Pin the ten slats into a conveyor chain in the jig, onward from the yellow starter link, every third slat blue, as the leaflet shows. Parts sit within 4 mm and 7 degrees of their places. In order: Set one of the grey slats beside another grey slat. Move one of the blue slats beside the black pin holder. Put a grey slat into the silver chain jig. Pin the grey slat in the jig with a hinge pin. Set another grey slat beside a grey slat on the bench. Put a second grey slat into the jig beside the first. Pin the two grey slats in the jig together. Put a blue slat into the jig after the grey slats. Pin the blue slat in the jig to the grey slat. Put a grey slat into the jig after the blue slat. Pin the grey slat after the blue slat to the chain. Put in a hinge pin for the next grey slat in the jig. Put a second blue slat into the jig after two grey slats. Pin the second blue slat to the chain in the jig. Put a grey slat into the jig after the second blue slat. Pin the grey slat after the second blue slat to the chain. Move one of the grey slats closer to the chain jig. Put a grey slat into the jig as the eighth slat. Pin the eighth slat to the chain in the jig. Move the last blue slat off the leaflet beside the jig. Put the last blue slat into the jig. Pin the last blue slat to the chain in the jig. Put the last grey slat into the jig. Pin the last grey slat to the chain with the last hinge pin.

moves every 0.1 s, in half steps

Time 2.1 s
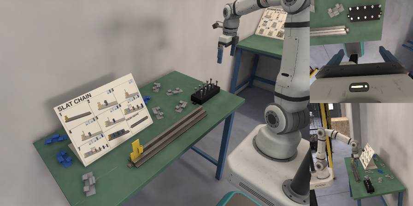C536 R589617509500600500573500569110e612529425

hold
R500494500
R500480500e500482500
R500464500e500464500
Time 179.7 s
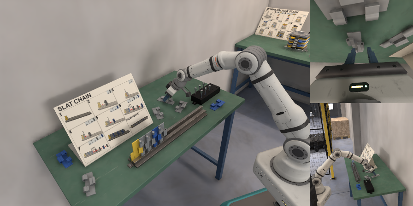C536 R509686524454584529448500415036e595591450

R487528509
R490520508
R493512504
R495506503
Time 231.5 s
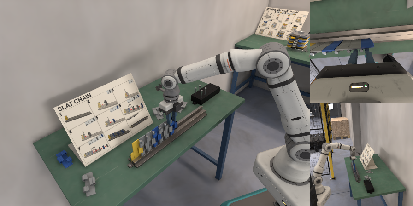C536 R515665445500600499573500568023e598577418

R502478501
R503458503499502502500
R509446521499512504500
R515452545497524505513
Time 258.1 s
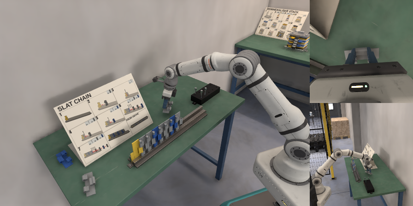C536 R508684504480598505526501597034e589594447

R503520503501508498500
R500520500
R500520500
R500518500
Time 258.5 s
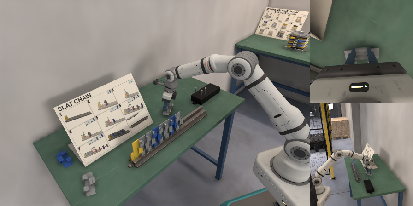C536 R508688504480598505528500596034e588595448

R500514500
R500510500
R500508500
hold
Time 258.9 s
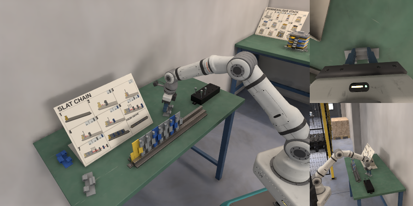C536 R508690504480598505528500596034e587596448

hold
R500502500499502502514
R500500500
R501500498500500500500
hold
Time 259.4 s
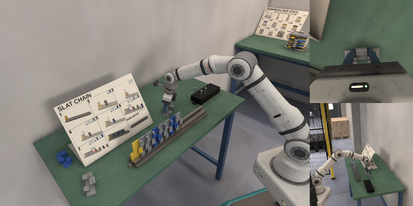C536 R508691504480598505528501596047e587596448

hold
hold
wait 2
R502482501
R504464499
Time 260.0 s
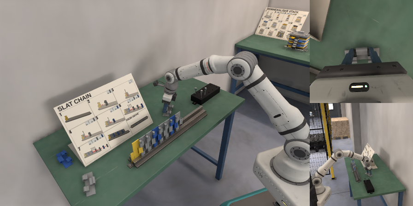C536 R508689504480598505528501596048e587596448

R506452500503494497500
R506456500504486493500
R503468495508470486500
R503480490513456476500
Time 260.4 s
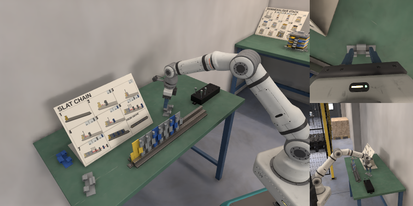C536 R509681504483598506521498598048e589593446

R497488489514448473500
R497492489514446471500
R499492489516446471500
R497492489516446471500
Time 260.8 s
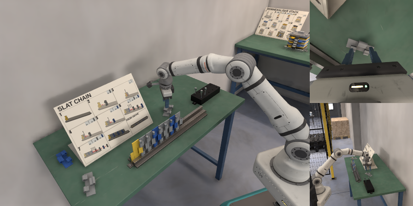C536 R509678501501599515476486596048e584596443

R497492489516446473500
R496494491516446473500
R496494491516446471500
R492494490516446471488
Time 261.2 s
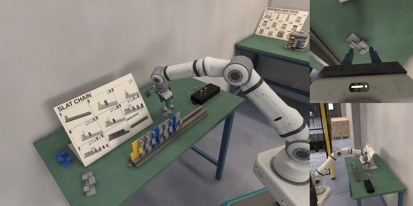C536 R508677499512595529438484577048e580597439

R492494490514446471500
R494494490514448473500
R493500494515452477500
R495506497512460478500
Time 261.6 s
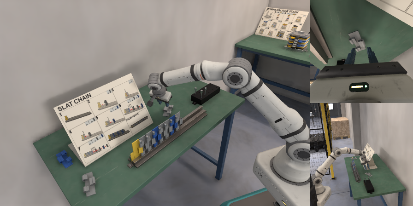C536 R507676497516588544411493546036e578596434

R498508501509470484500
R499508502505478489500
R501504502503486495500
R501502502503494497500
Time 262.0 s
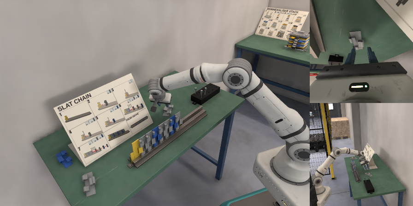C536 R507678497515585551404499529036e578596433

hold
R500502500
hold
hold
hold
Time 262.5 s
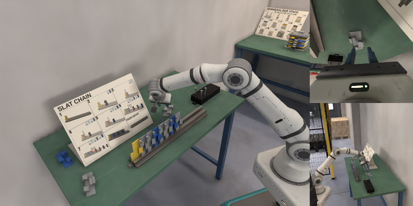C536 R507678498516584552404500529036e577596433

R504514509
R505528518
R508536525
R508534523
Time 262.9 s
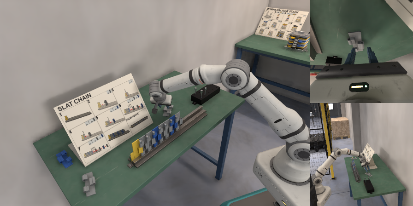C536 R508683501516584552404500529036e576598435

R507530521
R505528518
R505522514
R502514507
